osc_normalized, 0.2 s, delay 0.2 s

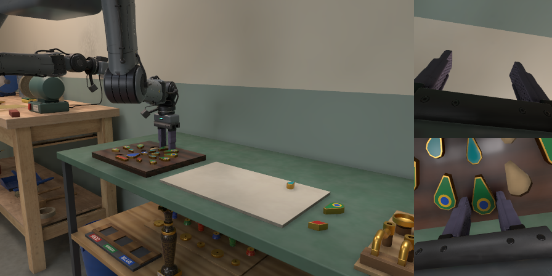R 381 -58 34, 1 0 -100, 8 100 0, 43. L 413 246 305, 98 -3 -17, 4 100 4, 94. Base. Camera -459 -899 323, 77 60 -21, 61 -79 1

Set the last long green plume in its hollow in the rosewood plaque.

[-0.002, -0.077, 0.084, 0.001, -0.001, -0.015, 0.10, 0.000, 0.000, 0.000, 0.000, 0.000, 0.000, -1.00, 0.000, 0.000, 0.000]
